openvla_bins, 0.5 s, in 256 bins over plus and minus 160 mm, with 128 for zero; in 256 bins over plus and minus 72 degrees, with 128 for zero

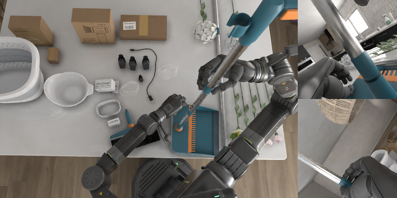R 151 -34 610, -67 64 -38, -73 -67 14, 15, tips 16 30 124, 21 60 125, 4 59 125, -13 59 122, -27 57 109. L 159 33 1183, 48 -8 87, -60 69 40, 8, tips 15 -36 124, 21 -58 126, 3 -59 125, -13 -59 122, -27 -61 109. Camera 2171, 1 -28 -96

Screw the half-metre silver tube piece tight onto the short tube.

130 128 128 128 138 164 1 128 128 128 128 128 128 128 128 128 128 128 128 128 128 128 128 128 128 128 128 128 46 128 128 128 128 128 128 128 128 128 128 128 128 128 128 128
